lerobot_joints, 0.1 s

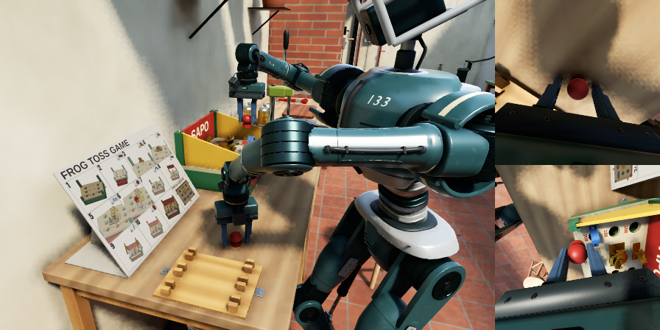R joints 95 94 -72 128 -75 109 -24, 286 -387 282, 0 0 -100, 87 -49 0, 32. L joints 93 -9 -123 81 -81 57 -2, 386 -92 19, 0 0 -100, -100 -1 0, 54. Torso joints 408. Base. Camera 532 605 563, -22 -89 -40, -97 24 1
{"right_j1.pos": 95.2, "right_j2.pos": 94.0, "right_j3.pos": -71.6, "right_j4.pos": 127.9, "right_j5.pos": -75.1, "right_j6.pos": 108.6, "right_j7.pos": -24.3, "right_grip.pos": 29, "left_j1.pos": 92.5, "left_j2.pos": -9.3, "left_j3.pos": -123.0, "left_j4.pos": 81.0, "left_j5.pos": -81.2, "left_j6.pos": 57.4, "left_j7.pos": -2.3, "left_grip.pos": 49, "t1.pos": 408.1, "forward.pos": 0.0, "left.pos": 0.0, "turn_left.pos": 0.0}

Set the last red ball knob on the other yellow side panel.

{"right_j1.pos": 95.2, "right_j2.pos": 94.0, "right_j3.pos": -71.6, "right_j4.pos": 127.9, "right_j5.pos": -75.1, "right_j6.pos": 108.6, "right_j7.pos": -24.3, "right_grip.pos": 0, "left_j1.pos": 92.3, "left_j2.pos": -9.4, "left_j3.pos": -123.2, "left_j4.pos": 80.8, "left_j5.pos": -81.4, "left_j6.pos": 57.2, "left_j7.pos": -2.3, "left_grip.pos": 49, "t1.pos": 408.1, "forward.pos": 0.0, "left.pos": 0.0, "turn_left.pos": 0.0}
